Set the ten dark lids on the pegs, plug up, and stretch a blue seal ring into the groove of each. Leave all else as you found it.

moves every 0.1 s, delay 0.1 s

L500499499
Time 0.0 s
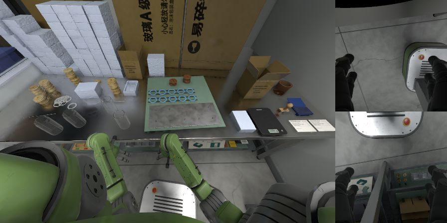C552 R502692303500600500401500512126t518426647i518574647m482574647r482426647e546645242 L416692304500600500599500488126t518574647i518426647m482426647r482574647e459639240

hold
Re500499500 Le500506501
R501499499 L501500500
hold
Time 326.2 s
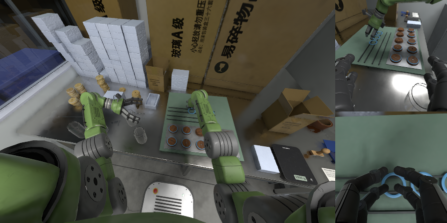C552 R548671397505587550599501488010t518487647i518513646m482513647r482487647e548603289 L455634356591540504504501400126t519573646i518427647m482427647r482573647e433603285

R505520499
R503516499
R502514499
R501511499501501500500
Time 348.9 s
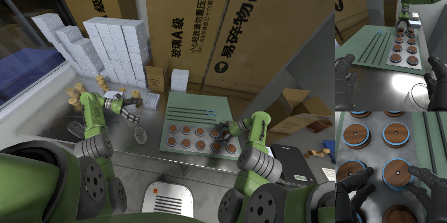C552 R586677338443582507512500599060t518462647i518538647m482539647r482462647e577607273 L455634356591540504504501400126t519573646i518427647m482427647r482573647e433603285

R500495499
R502494500
R505493502
R511495506
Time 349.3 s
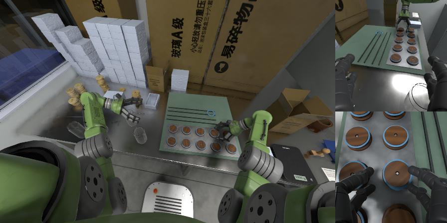C552 R586675338443582507512500599060t518462647i518538647m482538647r482462647e577605273 L455634356591540504504501400126t519573646i518427647m482427647r482573647e433603285

R514498508500500501500
R511500506
R504500502500500501500
hold
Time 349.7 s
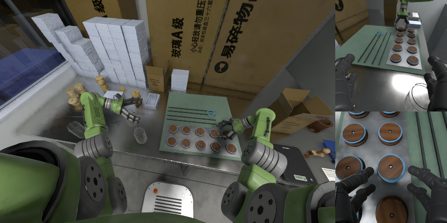C552 R591675341442581507512500599060t518462647i518538647m482538647r482462647e581604277 L455634356591541504504500400126t519573646i518427647m482427647r482573647e433603285

hold
hold
Re498525498
hold
hold
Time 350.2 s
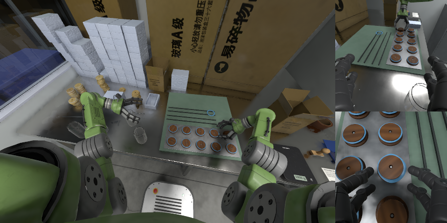C552 R591674341441581507512500599060t518462647i518538647m482538647r482462647e581604277 L455634356591540504504501400126t519573646i518427647m482427647r482573647e433603285

R500499499
hold
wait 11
R495499495500500499500
R490501492500499498500
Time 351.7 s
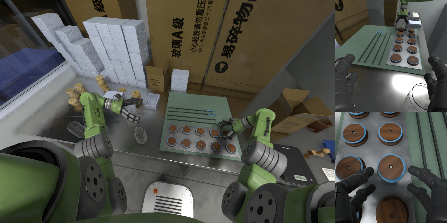C552 R590674341441581507512500599060t518462647i518538647m482538647r482462647e581604277 L455634356591541504504501400126t519573646i518427647m482427647r482573647e433603285

R491508493500499498500
R496514497
R497512497
R495504496
